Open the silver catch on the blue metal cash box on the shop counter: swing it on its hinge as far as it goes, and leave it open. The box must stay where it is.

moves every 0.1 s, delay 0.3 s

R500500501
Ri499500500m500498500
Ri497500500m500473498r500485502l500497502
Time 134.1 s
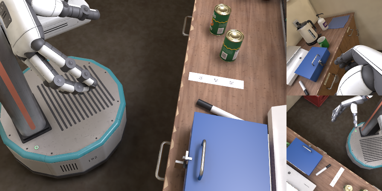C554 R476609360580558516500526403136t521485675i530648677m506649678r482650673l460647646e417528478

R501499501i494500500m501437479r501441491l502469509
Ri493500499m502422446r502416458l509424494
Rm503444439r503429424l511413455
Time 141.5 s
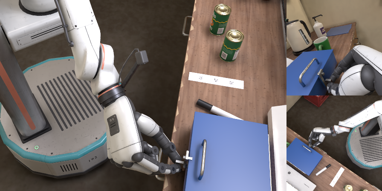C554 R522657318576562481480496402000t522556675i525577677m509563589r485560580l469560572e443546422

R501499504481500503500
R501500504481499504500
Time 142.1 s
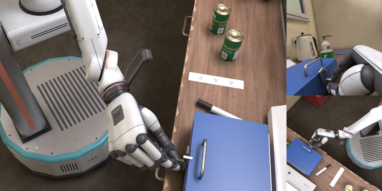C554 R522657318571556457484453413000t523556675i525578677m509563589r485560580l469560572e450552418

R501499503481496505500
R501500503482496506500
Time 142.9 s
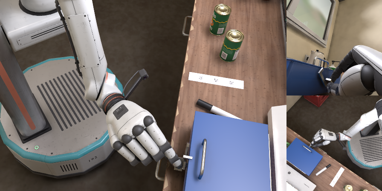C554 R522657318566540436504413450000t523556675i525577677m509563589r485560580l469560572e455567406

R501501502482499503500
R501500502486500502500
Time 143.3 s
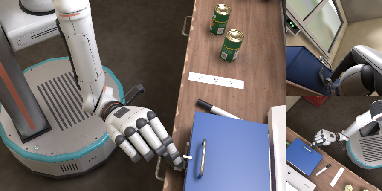C554 R522658319564529429512405472000t524555676i525577677m509563589r485560580l469560572e455573402

hold
hold
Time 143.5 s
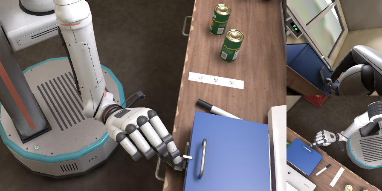C554 R522658319564523427514403481000t524555676i525577677m509563589r485560580l469560572e456578399

R500498501505500499500t500517494i502484494m500501500
R500497500509500498500t500506498i500495498m500501500
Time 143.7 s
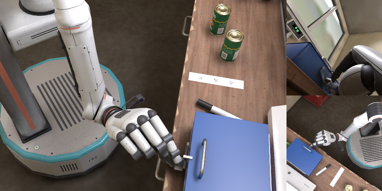C554 R522658319564521426515402485000t525555676i525577677m509563589r485560580l469560572e456580398

R500497501506500499500t500499500i500501500m500499500
R500498501t500499500i500502500m500499500
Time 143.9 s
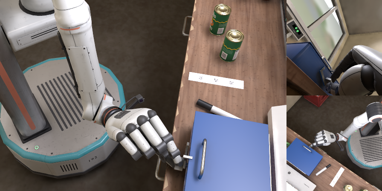C554 R522658319564523427514403482000t525555676i525577677m509563589r485560580l469560572e456579399

Rt500499500i500502500
Rt500499500i500502500
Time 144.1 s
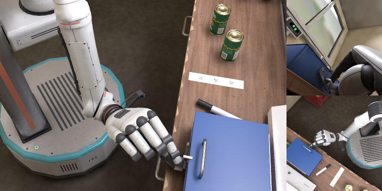C554 R522658319565526428513404477000t525553676i524577677m509564589r485560580l469560572e456577400

Rt500500499
R499499501t501499499i500502500
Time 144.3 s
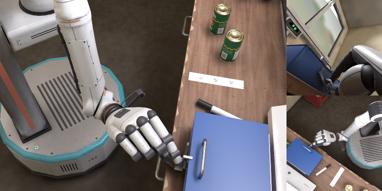C554 R522657319565526428513404477000t524552676i525579677m509563589r485560580l469560572e456576400

R493499502t501499499
R486498504t501498500i500502500
R477494506t498490501i498510501m500501505r501500504l500497504
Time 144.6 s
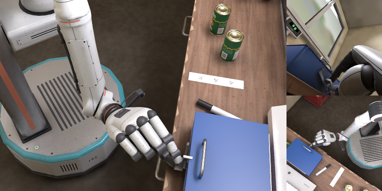C554 R522657319564526428513404477000t525551676i525580677m509563589r485560580l469560572e456576400

R470490507t497494501i498507501m500499506r501498505l500498504
R464483507t497490501i498511501m500499511r500500508l500497508
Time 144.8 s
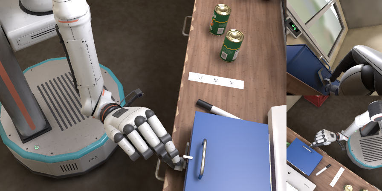C554 R520657319564526428513404477000t525551675i525581677m509563589r485560580l469560572e455576400

R464479508t498489500i499512500m500499505r499499506l501499504
R469477507t499484500i499516500m500500503r499500505l501500502
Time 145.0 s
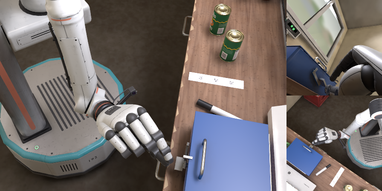C554 R512655321564526428513404477010t524544676i523588678m509563593r486560583l468557575e450573399

R477480505t499484500i499516500m500500503l501500502
R488488503m499500507r500500503
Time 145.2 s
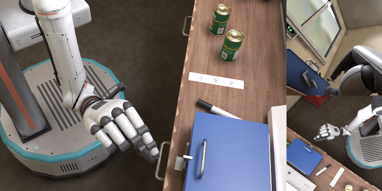C554 R504651322564526428513404477017t522539676i522594678m509562599r486559588l469556580e444568400

R496495502l501500502
Rr500499502l501500502
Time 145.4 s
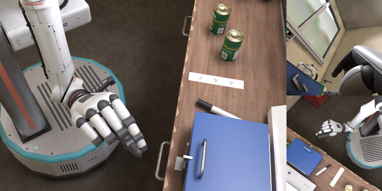C554 R499647323564526428513404477033t522529676i522605678m509562599r485559590l469556580e440563402

Rm500500501r500499502l501500502
hold
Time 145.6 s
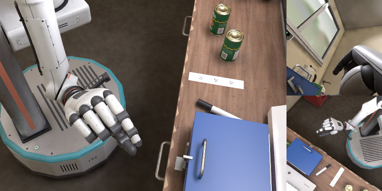C554 R498646323564526428513404477040t521524676i521609678m509562603r485559591l469556581e439563402

Rr500499501l500499502
Rr500499501
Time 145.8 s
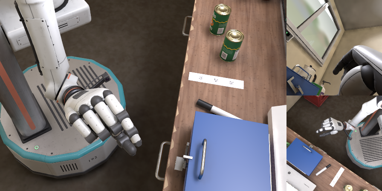C554 R498646323564526428513404477041t521523676i521610678m508562605r486558592l470556583e439563402

hold
hold
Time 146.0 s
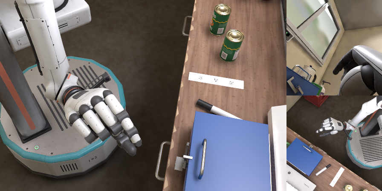C554 R498645323564526428513404477041t521523676i521610678m509562605r486558593l470556584e439563402

hold
hold
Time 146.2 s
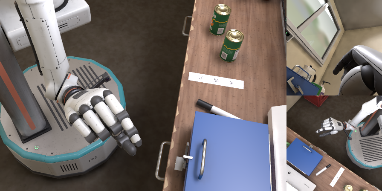C554 R498645323564526428513404477041t521523676i521610678m509562605r486557594l469555585e439563402

hold
hold
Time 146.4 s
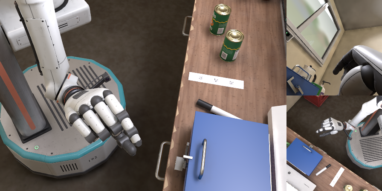C554 R498645323564526428513404477041t521523676i521610678m509562605r486557594l469555585e439563402

done
